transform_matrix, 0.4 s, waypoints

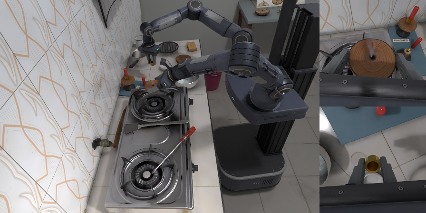R 598 -300 141, 0 -1 -100, 84 -55 0, 29. L 600 26 213, 75 -34 -57, -42 -91 0, 92. Base. Camera 568 955 932, 1 -73 -69, -99 8 -11
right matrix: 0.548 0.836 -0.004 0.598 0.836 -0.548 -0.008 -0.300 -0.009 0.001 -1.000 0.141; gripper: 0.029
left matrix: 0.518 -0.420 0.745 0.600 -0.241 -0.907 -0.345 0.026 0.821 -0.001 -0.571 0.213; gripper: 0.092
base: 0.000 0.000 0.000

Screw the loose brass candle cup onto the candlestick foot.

right matrix: 0.056 0.998 -0.005 0.600 0.998 -0.056 -0.004 -0.305 -0.004 -0.005 -1.000 0.141; gripper: 0.000
left matrix: 0.557 -0.232 0.797 0.565 -0.134 -0.973 -0.190 -0.057 0.820 -0.001 -0.573 0.209; gripper: 0.082
